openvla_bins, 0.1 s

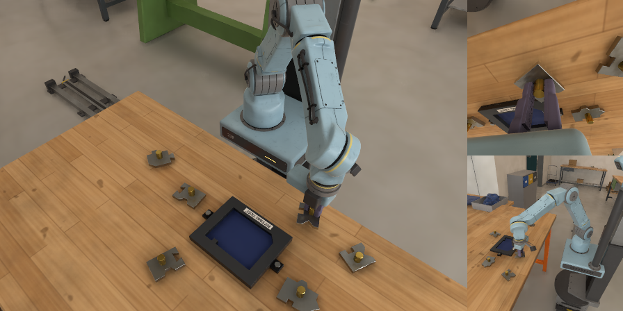R 186 123 793, 1 69 72, 73 49 -48, 15. Base. Camera 714, -1 -70 -72

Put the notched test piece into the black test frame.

120 127 120 128 144 145 0 128 128 128
